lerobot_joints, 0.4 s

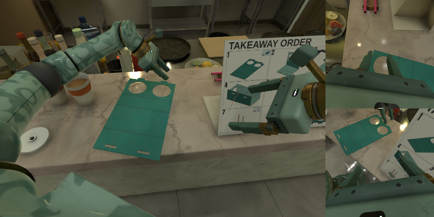R joints 83 48 -73 128 -120 68 -21, 413 -51 181, 30 64 -71, 95 -20 22, 110. L joints 67 44 -57 73 -103 81 -80, 592 231 76, 24 -62 -74, -95 -30 -6, 42. Torso joints 431. Base. Head 24 49. Camera 109 32 457, 60 26 -76, 40 -91 0
{"right_j1.pos": 83.4, "right_j2.pos": 48.1, "right_j3.pos": -73.3, "right_j4.pos": 128.0, "right_j5.pos": -119.8, "right_j6.pos": 68.2, "right_j7.pos": -20.8, "right_grip.pos": 100, "left_j1.pos": 66.7, "left_j2.pos": 44.2, "left_j3.pos": -57.2, "left_j4.pos": 72.5, "left_j5.pos": -103.3, "left_j6.pos": 80.9, "left_j7.pos": -79.6, "left_grip.pos": 38, "t1.pos": 430.7, "forward.pos": 0.0, "left.pos": 0.0, "turn_left.pos": 0.0, "pan.pos": 23.9, "tilt.pos": 49.1}

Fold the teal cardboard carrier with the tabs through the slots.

{"right_j1.pos": 76.9, "right_j2.pos": 37.7, "right_j3.pos": -79.8, "right_j4.pos": 129.7, "right_j5.pos": -131.0, "right_j6.pos": 60.6, "right_j7.pos": -24.5, "right_grip.pos": 100, "left_j1.pos": 69.9, "left_j2.pos": 36.8, "left_j3.pos": -59.5, "left_j4.pos": 50.1, "left_j5.pos": -98.1, "left_j6.pos": 88.7, "left_j7.pos": -101.1, "left_grip.pos": 38, "t1.pos": 430.8, "forward.pos": -0.1, "left.pos": 0.0, "turn_left.pos": 0.0, "pan.pos": 23.8, "tilt.pos": 49.1}
